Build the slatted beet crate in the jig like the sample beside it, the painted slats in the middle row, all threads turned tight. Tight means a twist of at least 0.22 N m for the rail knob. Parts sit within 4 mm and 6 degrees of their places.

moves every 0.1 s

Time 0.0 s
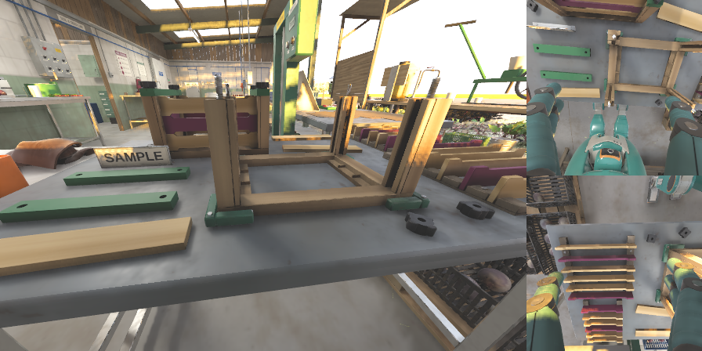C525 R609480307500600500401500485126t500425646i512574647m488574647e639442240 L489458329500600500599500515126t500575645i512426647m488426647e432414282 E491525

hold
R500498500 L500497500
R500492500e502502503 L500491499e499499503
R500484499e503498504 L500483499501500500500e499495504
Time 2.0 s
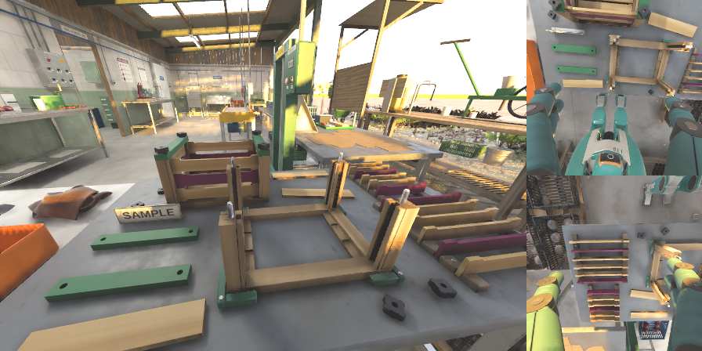C525 R609488303500600499401500485126t500425646i512574647m488574647e637444235 L489467325500600498599500515126t500575645i512426647m488426647e442431272 E491525

hold
hold
L500499499
R501501501501500499500
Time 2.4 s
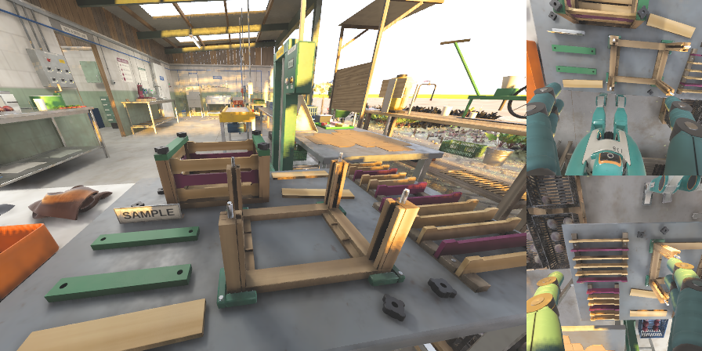C525 R609488303500600500401500485126t500425646i512574647m488574647e637444235 L489466325500600499599500515126t500575645i512426647m488426647e441430272 E491525

R502503503
R502505504502501498500
R502507506504501497500
R503510508505501496500
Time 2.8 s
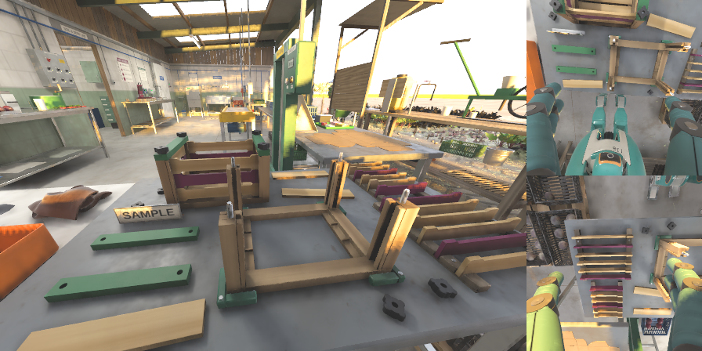C525 R610491305504600504401504485126t500425646i512574647m488574647e637445235 L489466325500600499599500515126t500575645i512426647m488426647e441430272 E491525

R504512510506501495500
R503513511508500495500
R502515512509499495500
R502516514510499494500
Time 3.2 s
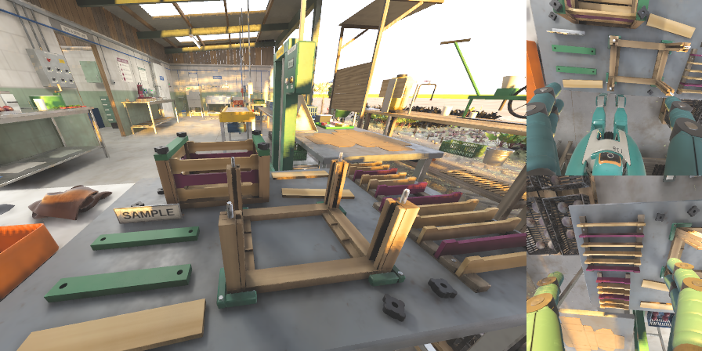C525 R612497311512598516402514486126t500425646i512574647m488574647e638446234 L489466325500600499599500515126t500575645i512426647m488426647e441430272 E491525

R500516516511498494500
R497517517512497495500e505510500
R493517517513495495500e505513500
R488516519515493496500
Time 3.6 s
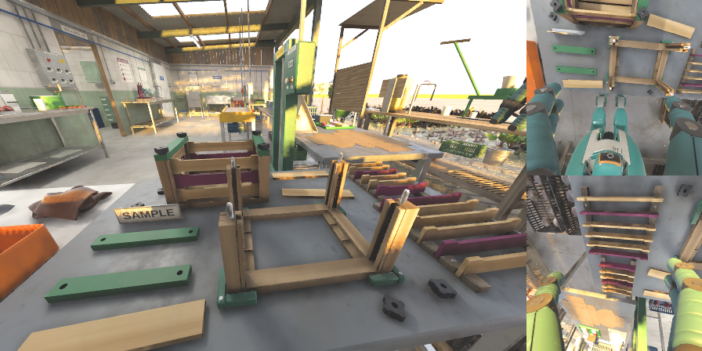C525 R610504318518592534404525484126t500425646i512574647m488574647e639449234 L489466325500600499599500515126t500575645i512426647m488426647e441430272 E491525

R485516518515493497500e504510500
R481512518517493499500e504513500
R478508517518493501500
R478506516518494502500
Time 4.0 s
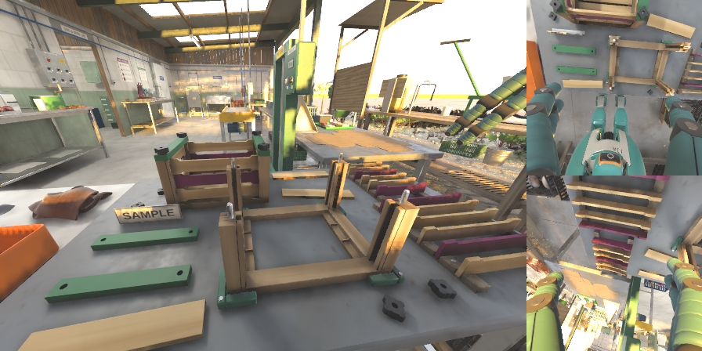C525 R602509327515580558407531481126t500425646i512574647m488574647e640453235 L489466325500600499599500515126t500575645i512426647m488426647e442430272 E491525

R477500517518495505500e501507501
R475496516519496508500e501505500
R474494513519497510500e501505500
R471491510517495512500e501505500
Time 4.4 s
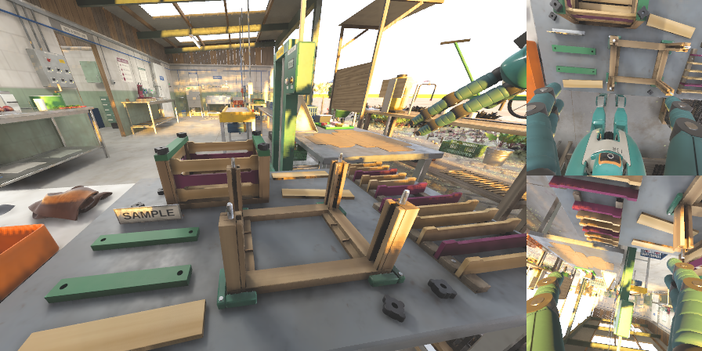C525 R591507333502562578404524483126t500425646i512574647m488574647e641456235 L489466324500600499599500515126t500575645i512426647m488426647e442430272 E491525

R467491506516493513500e501504500
R463491500515491515500e501504499
R459492494512489516500e501504499
R454491488509485517500e501502499
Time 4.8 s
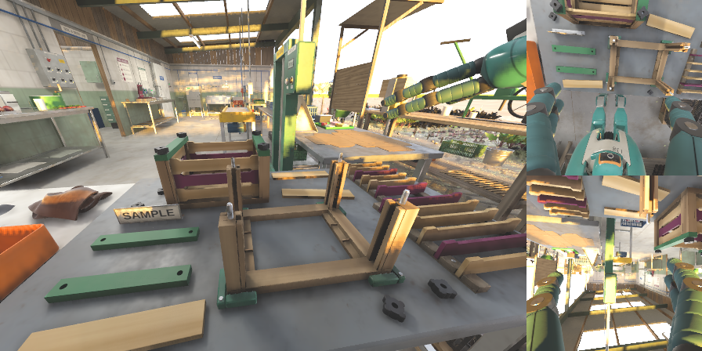C525 R576504333481545587404509474126t500425646i512574647m488574647e641457234 L489466324500600500599500515126t500575645i512426647m488426647e442430272 E491525

R447491481506481520500e501501500
R442486475502477521500e500498501
R444485471496475520500e498495503
R451483471491475517500e497491504
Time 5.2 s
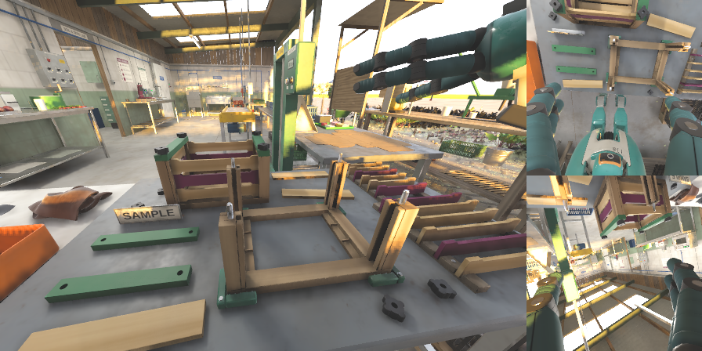C525 R548498321438531572422478442126t500425646i512574647m488574647e641456235 L489466325500600499599500515126t500575645i512426647m488426647e442430272 E491525

R460482471488476514500e496489504
R468482470486476510500e497487503
R476486467484477507500e496487502
R483490464483479503500e496488501
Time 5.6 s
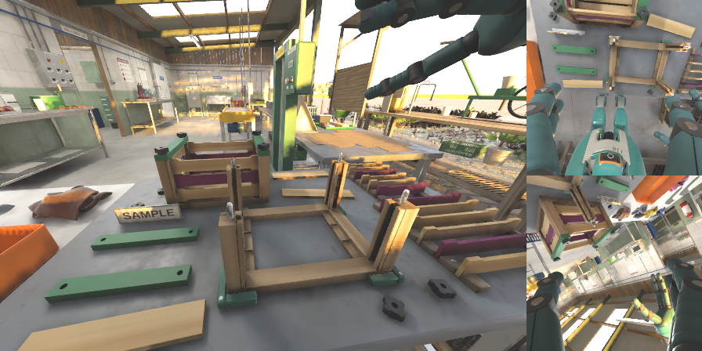C525 R534491306414534539449454427126t500425646i512574647m488574647e639451237 L489466325500600499599500515126t500575645i512426647m488426647e441430272 E491525

R488490462483479500500e497489500
R495495461483479495500e498489500
R502501461486480490500e497492500
R507506465493481487500e499495500
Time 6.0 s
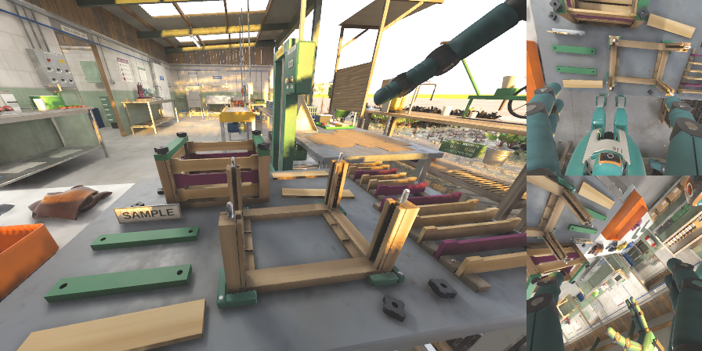C525 R533490288412548504465442427126t500425646i512574647m488574647e638446236 L489466325500600499599500515126t500575645i512426647m488426647e441430272 E491525

R510511471499483486500e500499502
R512512478502484485500e501502503
R514514483503486485500e500502504
R517515487503488484500e499501504
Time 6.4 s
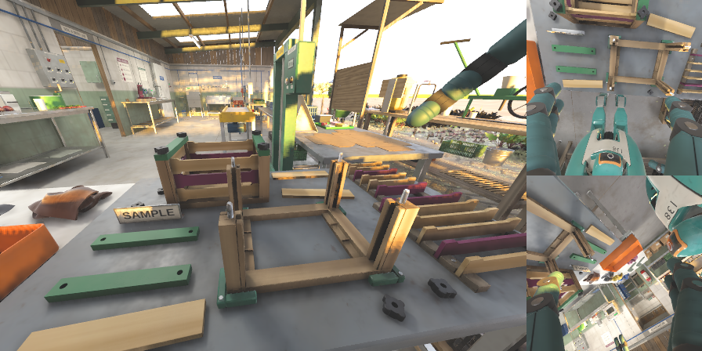C525 R539496279426566487470451418126t500425646i512574647m488574647e637446237 L489466325500600499599500515126t500575645i512426647m488426647e441430272 E491525

R519513490504489484500e499500504
R520513494504490484500e499502506
R521511497505492483500e499499504
R522511499505493483500
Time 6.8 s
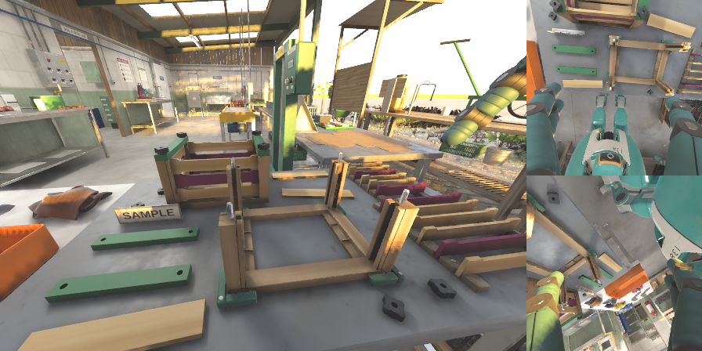C525 R549502276447583483471464412126t500425646i512574647m488574647e637446239 L489466325500600499599500515126t500575645i512426647m488426647e441430272 E491525

R522508502505494484500
R521507504505496485500
R521505505505497485500
R521503506505498486500e498497503
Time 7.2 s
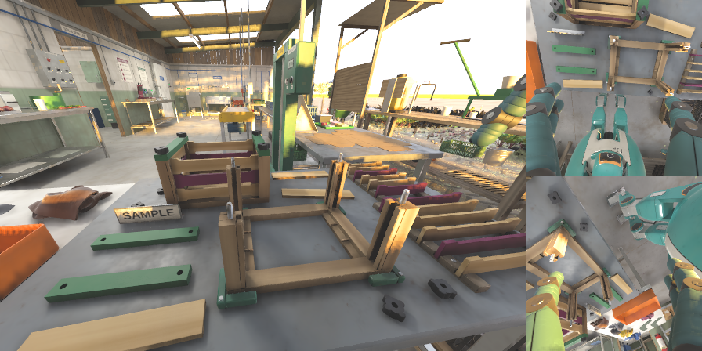C525 R559505278468594487469477408126t500425646i512574647m488574647e637446240 L489466324500600499599500515126t500575645i512426647m488426647e441430272 E491525

R519502507505498487500e497494503
R518500507505499488500e498498503
R517500506504499489500e499501503
R516499506504500490500e498498502
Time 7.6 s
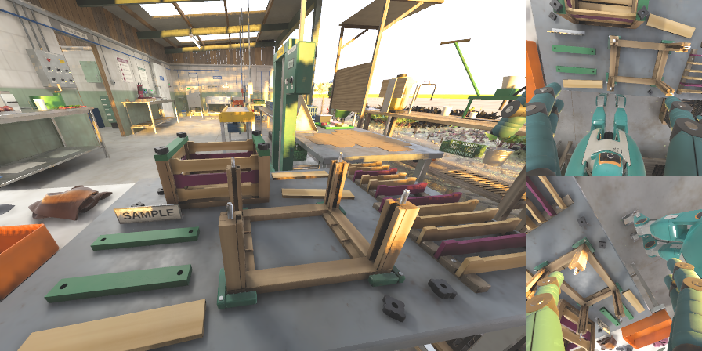C525 R568505281485599493468489406126t500425646i512574647m488574647e636445241 L489466325500600499599500515126t500575645i512426647m488426647e441430272 E491525

R513497506504500491500
R511497506504500492500
R510498505503500493500
R508498504502501495500
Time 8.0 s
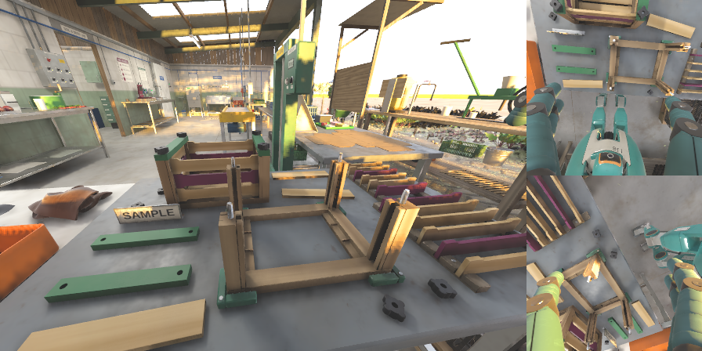C525 R573504284497600498467497406126t500425646i512574647m488574647e636444242 L489466324500600499599500515126t500575645i512426647m488426647e441430272 E491525

R506498503502501496500
R504499503502500497500
R502499501
hold
hold
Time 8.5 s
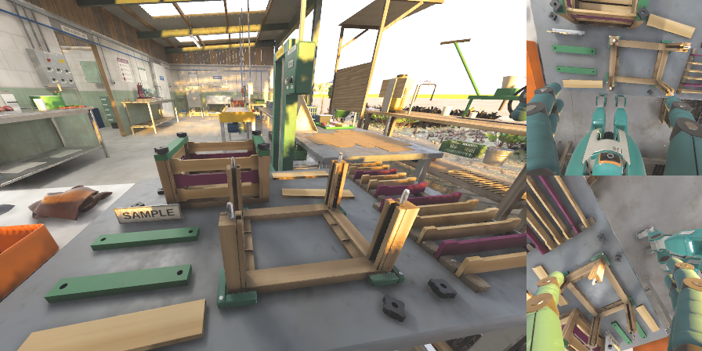C525 R575504284500600500466500406126t500425646i512574647m488574647e636444242 L489466324500600499599500515126t500575645i512426647m488426647e441430272 E491525

hold
R500511500t500508500i500492500m500492500 L494514493500493500500t500492500i500509500m500509500
R500523500t500512500i500488500m500488500 L488529486500486500500t500488500i500512500m500512500
R499529500t500511500i500489500m500489500 L483539482500481500500t500489500i500511500m500511500
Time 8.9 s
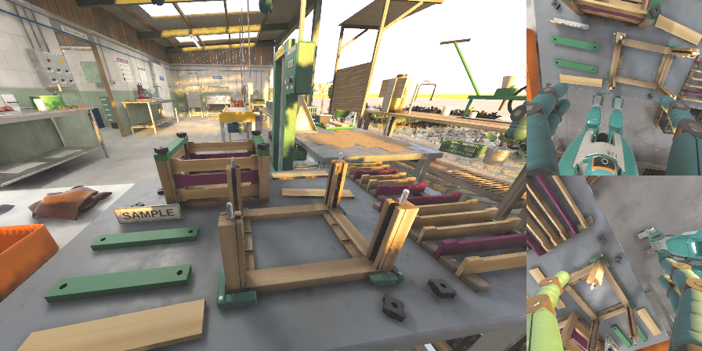C525 R575510285500600500466500406112t500435646i512564647m488564647e636445243 L486474321500600500596500529113t500566646i512436647m488436647e434432272 E491525

R500527500t500509499i500490499m500490499 L482541480500479499500t500491499i500511499m500511499
R500517500t500507500i500489500m500489500 L482543479500478499500t500493500i500511500m500511500
R500506500t500506500i500489500m500489500 L482544479500478500500t500494500i500511500m500511500
Rt500506500i500488500m500488500 L481544479500478500500t500494500i500512500m500512500
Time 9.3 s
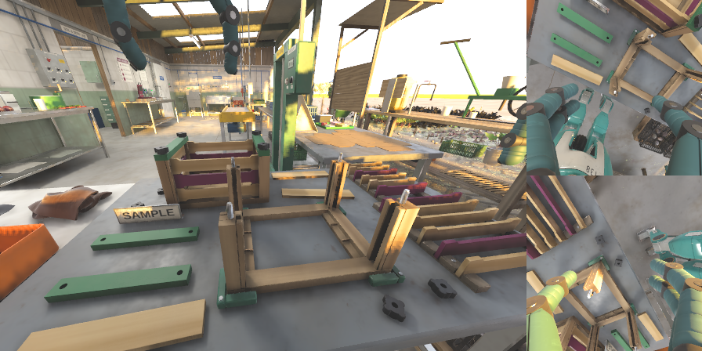C525 R575516285500600500466500406091t500443646i512551647m488551647e636447244 L478493311500600501581500558091t500557646i512449647m488449647e417439270 E491525

Rt500507500i500489500m500489500 L481543479499478500500t500493500i500512500m500512500
Rt500507500i500489500m500489500 L482543479499478500500t500492500i500505500m500505500
Rt500508500i500488500m500488500 L482544480500477500500t500492500i500505500m500505500
Rt500509500i500488500m500488500 L482544480500477499500t500491500i500504500m500504500
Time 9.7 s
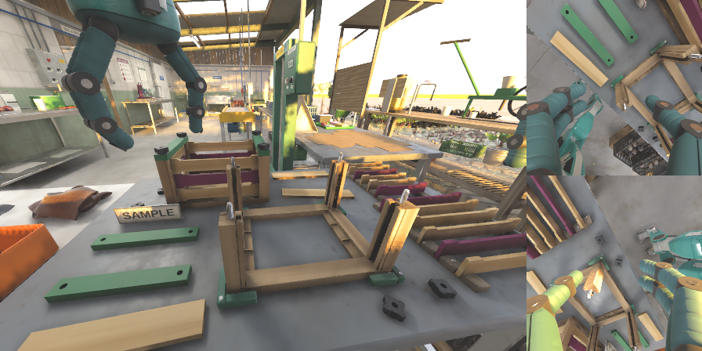C525 R575516285500600500466500406068t500452646i512537647m488537647e636447244 L469513302500600500557500582073t500548646i512458647m488458647e405446266 E491525

Rt500509500i500488500m500488500 L481543479500478499500t500495500i500501500m500501500
Rt500509500i500488500m500488500 L481543479500478500500t500494500i500507500m500507500e481513490
Rt500511500i500487500m500487500 L482543480500478500500t500498500i500501500m500501500
Rt500512500i500489500m500489500 L482544480500478500500t500493499i500505499m500505499
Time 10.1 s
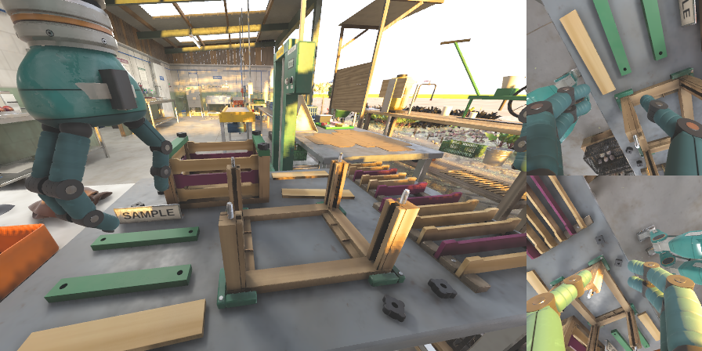C525 R575516285500600500466500406042t500464646i512523647m488523647e636447244 L461532293501600501526499596063t500542646i512462647m488462647e396452262 E491525

Rt500512500i500494500m500494500 L482544479500478500500t500499500i500499500m500499500
Rt500513500i500497500m500497500 L481543479500478500500i500498500m500498500
Rt500504499i500497499m500496499 L481542480500478500500t500501500
Rt500512496i500490497m500490497 L484539482500480500500
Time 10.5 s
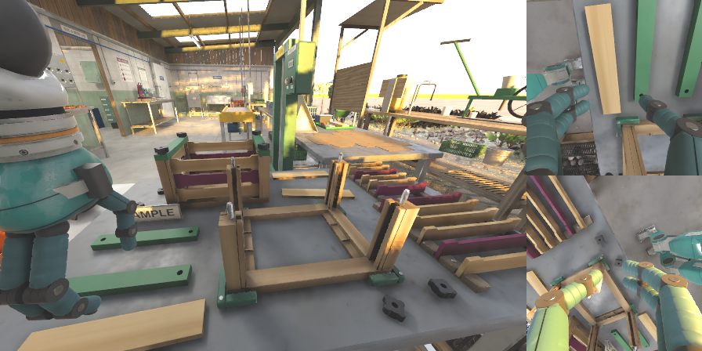C525 R575516285500600500466500406024t500476645i512518646m488517646e636447244 L453551284500600501494499600063t500540646i512461647m488461647e390462258 E491525

Rt500503499i500498499m500498499 L487532485500484500500e492515492
Rt500511497i500494498m500494498 L492519491500491500500
Rt500499502i500505502m500505502 L497506497500497500500
Rt500501500i500500501m500501500
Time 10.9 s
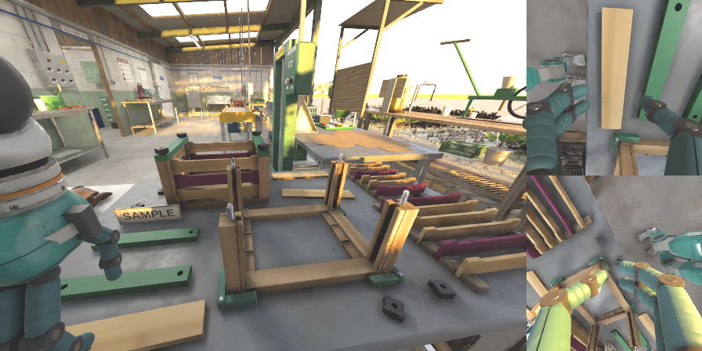C525 R575517285500600500466500406014t500483644i512515646m488514646e636447244 L450558281500600501482499598063t500540645i512461647m488461647e387467255 E491525

Rt500497502i500505501m500505501
hold
Rm500503501
L501506500
L503519500
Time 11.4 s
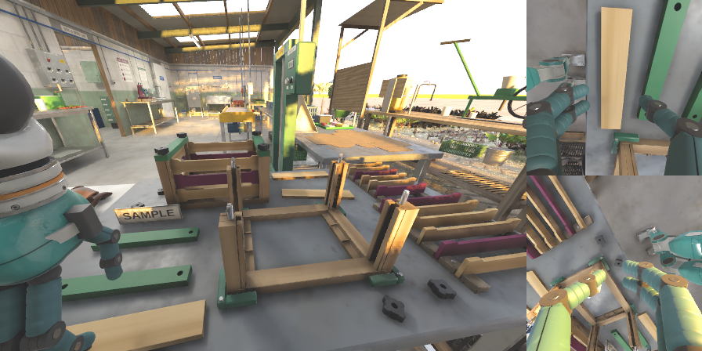C525 R575517285500600500466500406020t500481645i512518646m488518647e636447244 L450559281500600501482499598063t500540645i512461647m488461647e387467256 E491525

L503529500
L502531500
L501528500t500492500i500508500m500508500
L501524500t500488500i500512500m500512500
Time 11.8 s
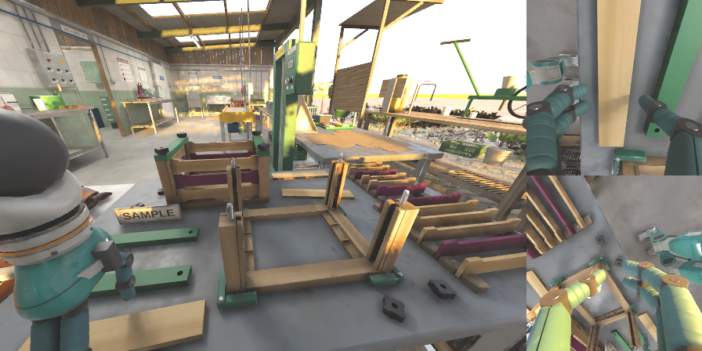C525 R575517285500600500466500406020t500481645i512518646m488518647e636447244 L451570281500600500482500598062t500540645i512461647m488461647e390476258 E491525

L500517500t500488500i500512500m500512500e504509503
L500508500500500500500t500497500i500503500m500503500
Lt500487497i500509498m500509498
R500500500 Lt500475491i500519495m500519495
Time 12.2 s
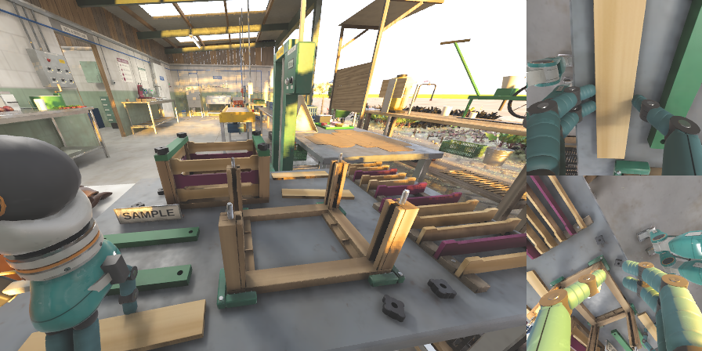C525 R575516285500600500466500406020t500481645i512518646m488518647e636447244 L451575281500600500482500598043t500530646i512470646m488470646e391478258 E491525

Lt500468486i500525492m500525492
Li500525492m500525492
Lt500469487i500527492m500527492
L499494500i500528491m500528491
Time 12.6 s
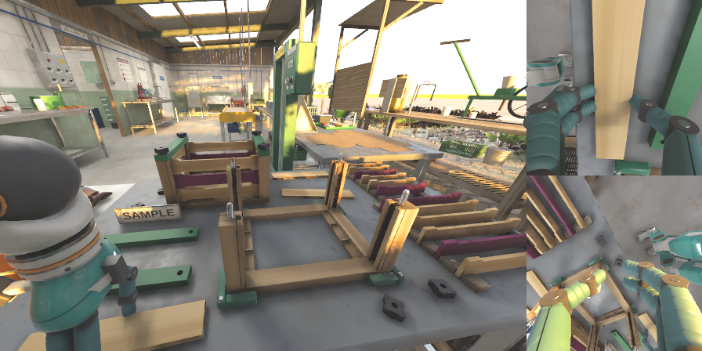C525 R575516285500600500466500406020t500481645i512518646m488518647e636447244 L452575281500600500482500598041t500528644i512470646m488470646e391478258 E491525

L499482500
L500466500
L501453499
L499447499e493465493
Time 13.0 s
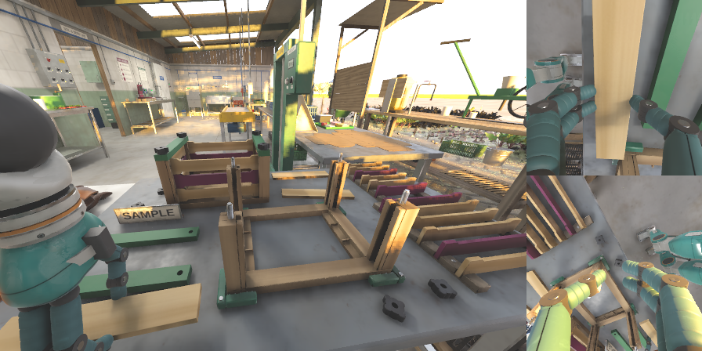C525 R575516285500600500466500406020t500481645i512518646m488518647e636447244 L451562281500600501482499598040t500528644i512470646m488470646e388470257 E491525

L497446497e492463490
L492450493499498500500
L486458488499496500500
L481467484500495500500
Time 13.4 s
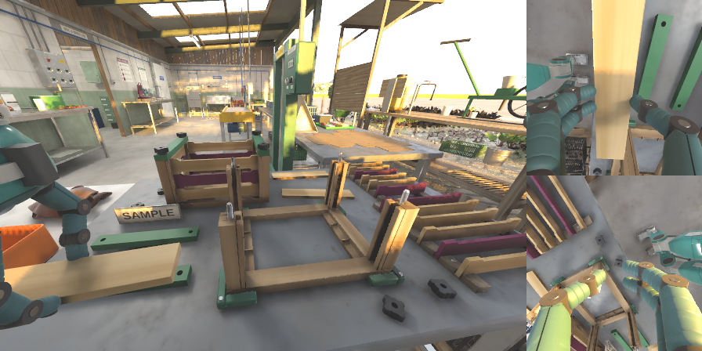C525 R575516285500600500466500406020t500481645i512518646m488518647e636447244 L448540278500600500479500598040t500528644i512470646m488470646e383456249 E491525

L478473481500495500500
L475473479500495500500
L471469476499494500500
L471469475499493500500
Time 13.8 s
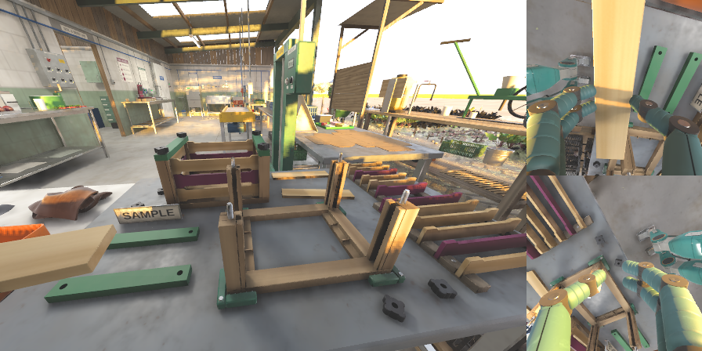C525 R575516285500600500466500406020t500481645i512518646m488518647e636447244 L437527269500600501471500596040t500528644i512470646m488470646e374448232 E491525

L475473478500494500500
L483482485500496500500
L492492494
hold
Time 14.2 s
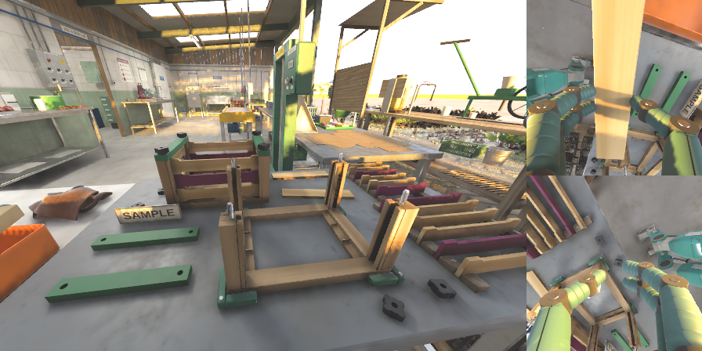C525 R575516285500600500466500406020t500481645i512518646m488518647e636447244 L429519262500600501465499594040t500528644i512470646m488470646e370445218 E491525

hold
hold
hold
B501497497
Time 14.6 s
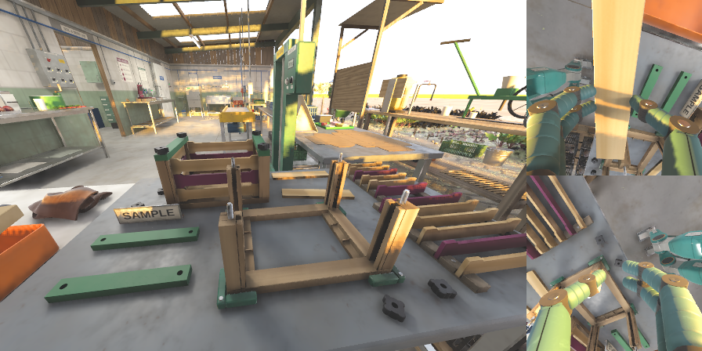C525 R575516285500600500466500406020t500481645i512518646m488518647e636447244 L429519262500600501465500594040t500528644i512470646m488470646e370445218 E491525

B503493494
B505490491
B507487489
B508484486
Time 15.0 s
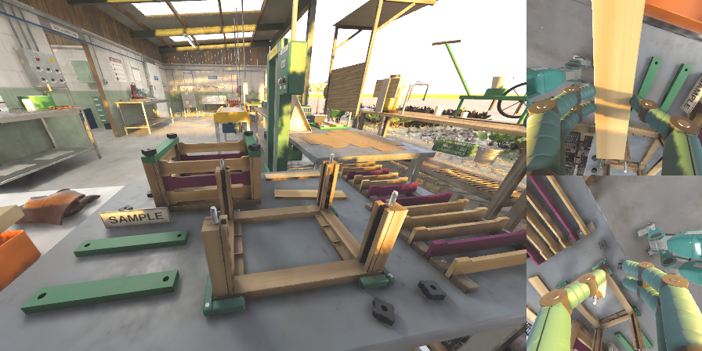C525 R575516285500600500466500406020t500481645i512518646m488518647e636447244 L429519262500600501465500594040t500528644i512470646m488470646e370445218 E491525

B510481483
B511478480
B512475478
B513473476
